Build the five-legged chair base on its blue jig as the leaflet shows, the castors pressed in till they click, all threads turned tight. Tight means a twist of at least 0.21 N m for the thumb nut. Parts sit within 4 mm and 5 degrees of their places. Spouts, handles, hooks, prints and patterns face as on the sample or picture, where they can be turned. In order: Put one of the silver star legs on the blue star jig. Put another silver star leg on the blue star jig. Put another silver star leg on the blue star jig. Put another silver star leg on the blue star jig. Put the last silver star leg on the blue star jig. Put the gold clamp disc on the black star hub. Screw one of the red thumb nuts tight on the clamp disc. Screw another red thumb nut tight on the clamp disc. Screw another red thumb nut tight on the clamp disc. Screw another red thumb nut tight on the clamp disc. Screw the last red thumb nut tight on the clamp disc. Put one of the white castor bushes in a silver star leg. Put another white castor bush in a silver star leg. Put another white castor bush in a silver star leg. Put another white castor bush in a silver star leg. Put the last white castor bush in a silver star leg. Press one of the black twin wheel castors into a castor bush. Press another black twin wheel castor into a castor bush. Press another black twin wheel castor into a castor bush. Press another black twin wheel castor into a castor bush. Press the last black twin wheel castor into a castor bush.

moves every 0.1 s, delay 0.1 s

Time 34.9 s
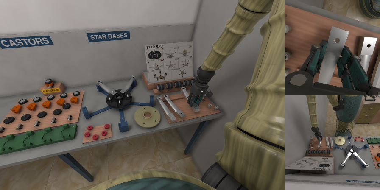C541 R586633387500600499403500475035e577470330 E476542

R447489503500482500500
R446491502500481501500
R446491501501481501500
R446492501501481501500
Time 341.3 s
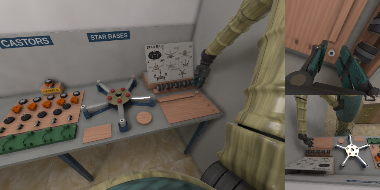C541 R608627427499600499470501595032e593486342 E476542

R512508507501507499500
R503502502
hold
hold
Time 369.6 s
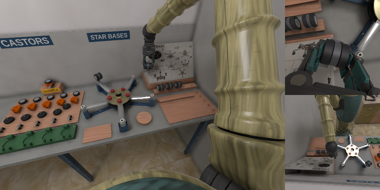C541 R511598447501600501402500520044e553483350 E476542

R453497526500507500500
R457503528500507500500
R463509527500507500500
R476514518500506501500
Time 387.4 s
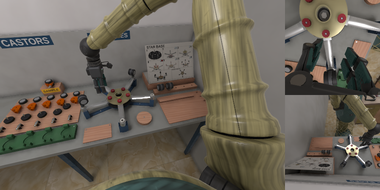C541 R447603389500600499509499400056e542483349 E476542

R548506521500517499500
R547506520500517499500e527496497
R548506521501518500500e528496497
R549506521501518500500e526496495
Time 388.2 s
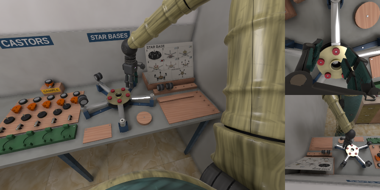C541 R490609408500600501456500410056e566480346 E476542

R548506521501518500500
R548506520501517500500e521502497
R548506520501517500500e521503497
R549506521501518500500e520503497
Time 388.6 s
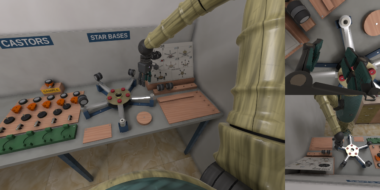C541 R512612417499600502433501426056e576481344 E476542

R548505521501518500500e517504498
R548506521501517500500e516504499
R547507520501517500500e515505500
R547507521501518500500e515506501
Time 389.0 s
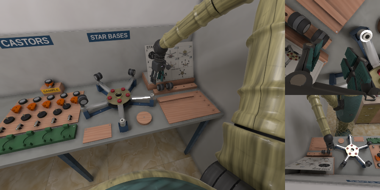C541 R531614425499600503417500444056e582483344 E476542

R547508520501518500500e514507502
R544510519501517500500e511508503
R535511515501515500500e507508504
R523511510501513500500
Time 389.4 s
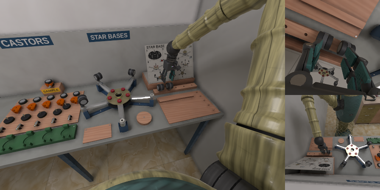C541 R551618434498600504405500468056e589486344 E476542

R512508505501509500500
R503503501
R500500499500501499500
hold
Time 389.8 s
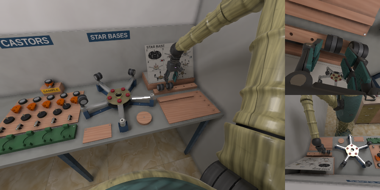C541 R556621436499600505402500478056e590488346 E476542

hold
hold
R500508501500498500500
R500518502500497500500
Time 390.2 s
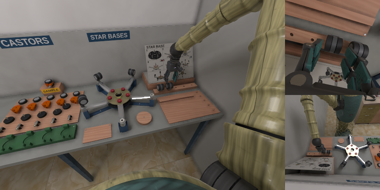C541 R556621436499600505402500478056e589488346 E476542

R499527502
R499529502
R499524501
R499519500
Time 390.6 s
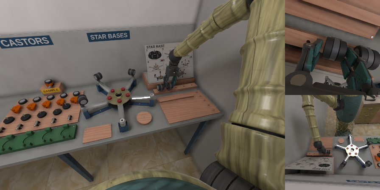C541 R556634437499600504403500476056e587494352 E476542

R499510499
hold
hold
R500499499500500500469
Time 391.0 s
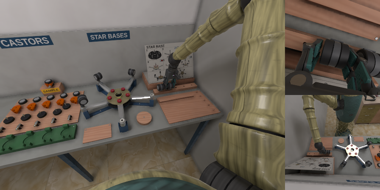C541 R555637437499600505403500476056e587496354 E476542

hold
hold
hold
R499498500
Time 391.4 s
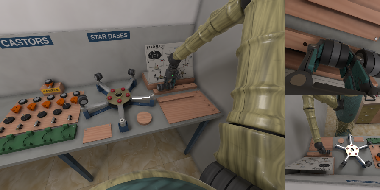C541 R556637437499600504403500476044e587496354 E476542

R500490500e506496495
R500480499
R499476497501504500500
R499476495501509500500
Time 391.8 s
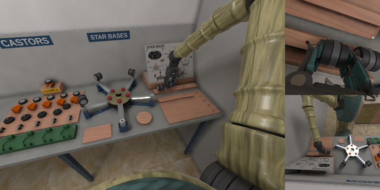C541 R556632437499600504403500477044e589494352 E476542

R498479492500514500500
R497484487499518500500
R496487484500519500500
R496489482500518500500
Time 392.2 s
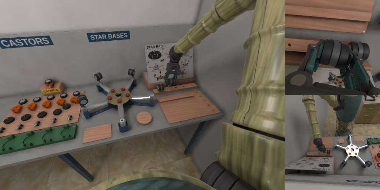C541 R555624432500600505400500500044e584486346 E476542

R494489482500518501500
R493490483499518501500e486485488
R492490484499518501500e484486489
R491490484499518500500e480486489
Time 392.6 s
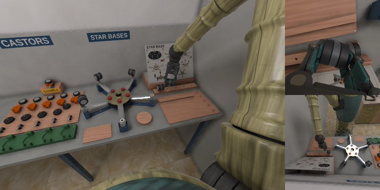C541 R552620425500600505404499528044e577478341 E476542

R489489485500518500500
R488489486500518500500
R488490486499519501500
R487491486499519501500
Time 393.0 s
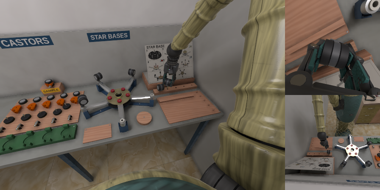C541 R548615418501600505416498554044e567472335 E476542

R486490488499518500500
R486489488499518500500
R486489488500518501500
R486489488500518501500
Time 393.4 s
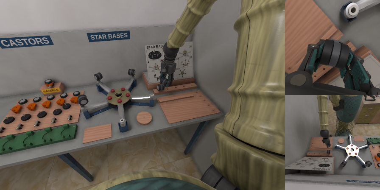C541 R542611413501600503435499576044e556467330 E476542

R486490489499518501500e479492489
R484491489499518500500e479493489
R484490489499518500500e478494488
R485490489499519501500
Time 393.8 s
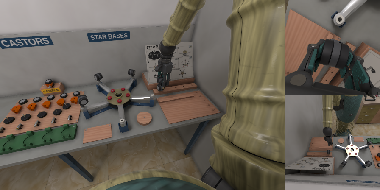C541 R534607407502600502462499592044e543462323 E476542

R485490490499519501500
R484491489499518501500
R484492489499518501500
R485494489500518500500
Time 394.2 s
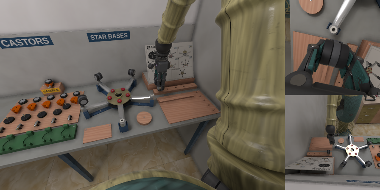C541 R529604403501600500486500599044e535461319 E476542

R487498490500515500500
R489503492499511501500
R494503496499506501500
hold
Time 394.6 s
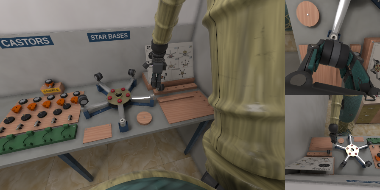C541 R523604399500600499507501600044e525460315 E476542

hold
hold
R492505500
R485511501
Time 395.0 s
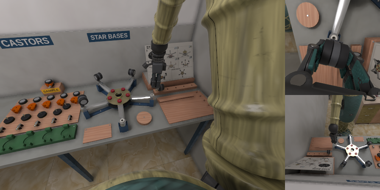C541 R523604400500600499507501600044e526460315 E476542

R484516501500501500500
R487517500500501500500
R493513500
R498509500
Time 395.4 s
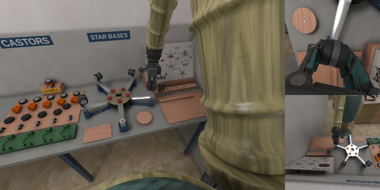C541 R517611400501600499508501600044e520464320 E476542

R499508499
R500507499
R500504500
hold
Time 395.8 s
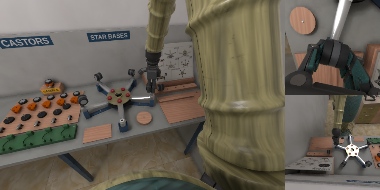C541 R517615400500600499508501600044e520466322 E476542

hold
hold
R499507499
R499516499
R499520500
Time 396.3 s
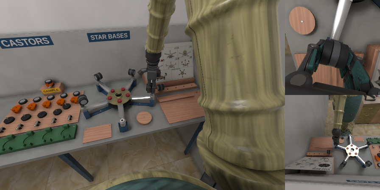C541 R517616400500600499508501600044e520466323 E476542

R500517500
R499515500
R499514500
R499506500e502502502
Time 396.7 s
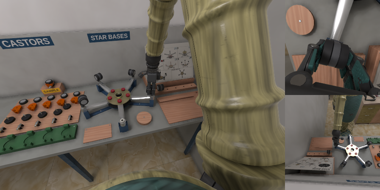C541 R517619401500600499508501600044e520468326 E476542

R499498500e502498497
R499496499e500498497
Re500499499
hold
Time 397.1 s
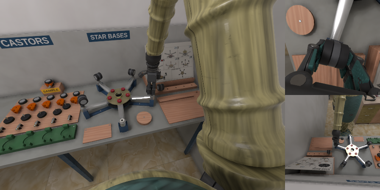C541 R517618399500600499508501600044e521467324 E476542

hold
R499496500499500500512
hold
hold
hold
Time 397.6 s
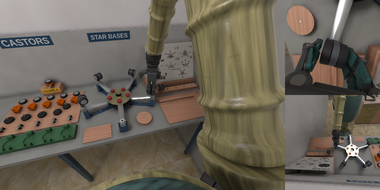C541 R517618400500600499508501600056e521467325 E476542

R500495500
R499485499
R499477499
R500473500
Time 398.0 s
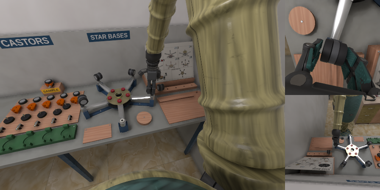C541 R517615400500600499508501600056e521466322 E476542

R501475502500496500500
R502481504500488500500
R505488507501482500500
R507494510501481500500
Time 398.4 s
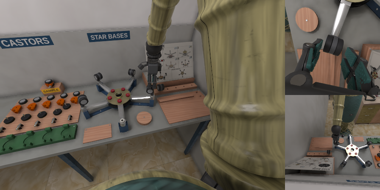C541 R517604401500600499499501600056e524462317 E476542

R508499512500481500500
R508502513500481500500e525503513
R509503513501481500500e525504514
R509504512501481500500e522505513
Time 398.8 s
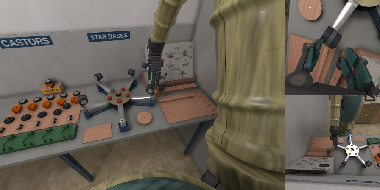C541 R520603406500600500470500595056e534462320 E476542

R508505512501481500500e521506514
R507506513501481499500e521507514
R508507512501481499500e520508513
R508507511500481500500
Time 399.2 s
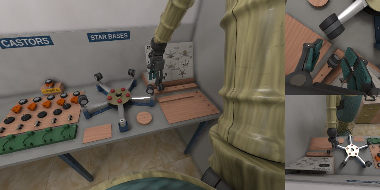C541 R525606412500600501440499580056e546465328 E476542

R507506511500481500500
R508507512501482500500
R508507512501482500500
R507507511501481499500
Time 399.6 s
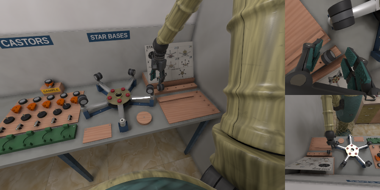C541 R528608417500600501422499562056e553468332 E476542

R507507511501481499500
R507507511501481500500
R508508511501481500500
R508509511501481500500
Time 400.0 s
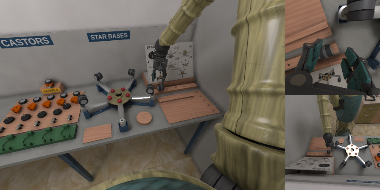C541 R532612423500600503406499533056e563474338 E476542

R507509511501481499500
R506508511501482499500e520512511
R506508510501482499500
R507510509501481500500
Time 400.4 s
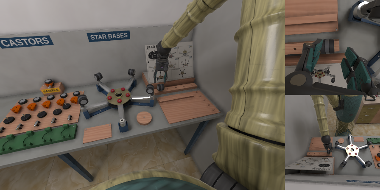C541 R534616427500600504400499508056e570478342 E476542

R506511509501483500500
R504511507501486499500
R502508504501490499500
R501503501500496500500
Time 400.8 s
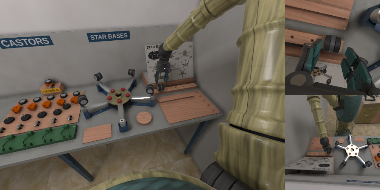C541 R537621431499600505402500481056e577484347 E476542

hold
hold
hold
R499509500500499500500
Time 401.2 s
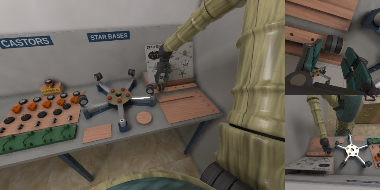C541 R537621431499600504402500479056e577485347 E476542

R500519501500497500500
R500526502
R500528501
R500524501
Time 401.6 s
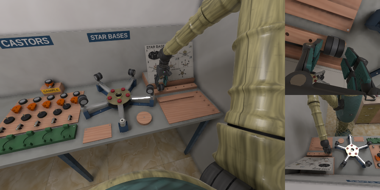C541 R537629432499600504403500476056e576488351 E476542

R499519500
R499510500
hold
hold
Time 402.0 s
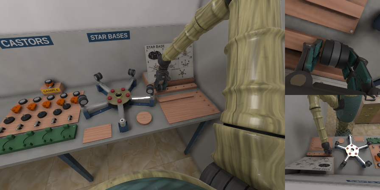C541 R537637432499600504403500476056e574493355 E476542

R500499499500500500469
Re504501500
hold
hold
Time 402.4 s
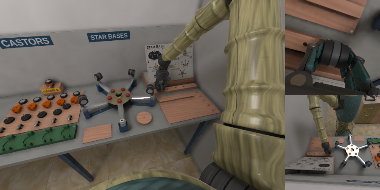C541 R537637432499600504403500476044e575493355 E476542

R500498500
R500489499
R500479499501499500500
R500473499501495500500
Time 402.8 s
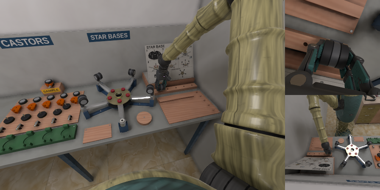C541 R538636432498600504403499476044e576492354 E476542

R500471499500490499500
R499471498500485499500
R499471496500482500500e524494486
R501473492500482500500e527496486
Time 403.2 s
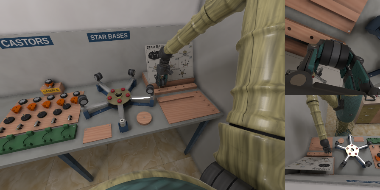C541 R537623432498600505407500462044e581487348 E476542

R501475488500481500500
R500478482500481500500
R501482478500481500500
R502487475500481500500
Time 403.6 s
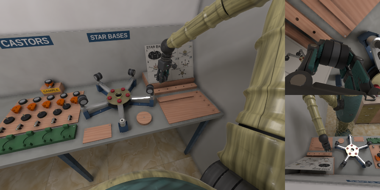C541 R538612425497600505425501434044e595484339 E476542

R502492473500481500500
R501495473500481499500
R501496472500481499500e522502487
R499497471499481500500
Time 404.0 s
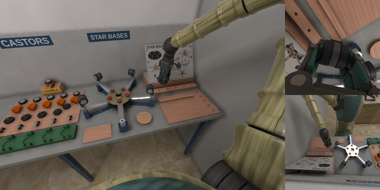C541 R539608415496600505444502417044e601482334 E476542

R496497472499481500500
R493497473500481500500
R491497473500481500500
R490496473500481499500
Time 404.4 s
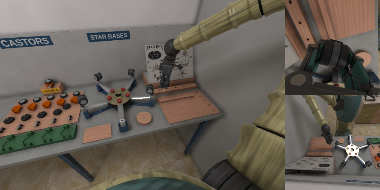C541 R537607403495600503471502404044e610483328 E476542

R488497474500481499500e510503495
R485497476500481500500
R485497476500481500500
R484497477500482500500
